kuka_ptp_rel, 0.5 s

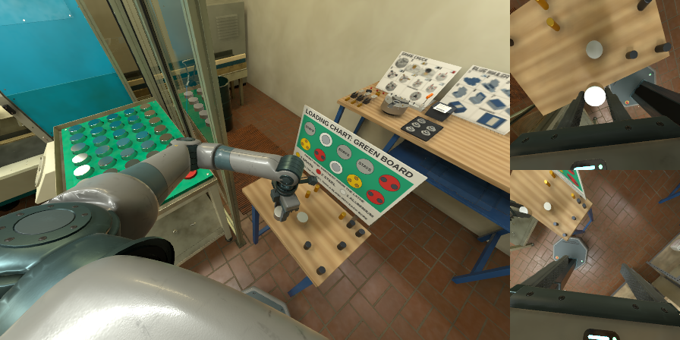R joints 130 76 -95 139 -57 104 -113, 333 -362 484, 0 0 -100, 0 -100 0, 128. L joints 57 28 -80 119 61 -97 38, 460 77 119, 0 0 -100, -75 -66 0, 49. Torso joints 943. Base. Head 25 50. Camera 126 29 763, 58 27 -77, 42 -91 0

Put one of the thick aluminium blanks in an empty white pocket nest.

R: PTP_REL {A1 0.00, A2 0.17, A3 0.01, A4 -0.20, A5 -0.04, A6 0.16, A7 -0.30}
L: PTP_REL {A1 -3.90, A2 17.26, A3 3.13, A4 9.00, A5 -0.15, A6 4.12, A7 8.58}
L: GRIP(39.0)
SET_torso({t1 -0.8})
